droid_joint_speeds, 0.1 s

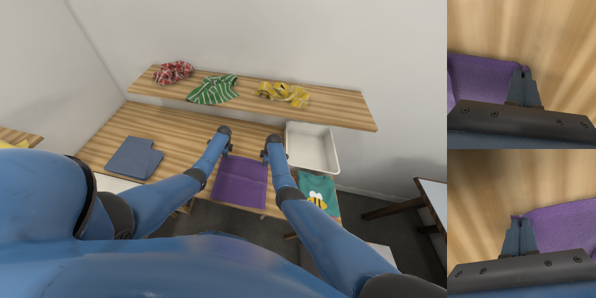R joints -11 33 52 -2 -85 -79, 613 -120 796, 0 -3 -100, -100 0 0, 5. L joints -8 31 56 2 -86 -82, 610 134 796, 1 -3 -100, 100 0 1, 4. Torso joints 701. Base. Camera 98 17 1616, 56 14 -82, 24 -97 0

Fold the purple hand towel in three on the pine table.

[-0.03, 0.04, -0.11, -0.07, 0.03, 0.03, 0.94, 0.00, 0.00, 0.00, 0.00, 0.00, 0.00, 0.97, 0.000, 0.000, 0.000, 0.00]
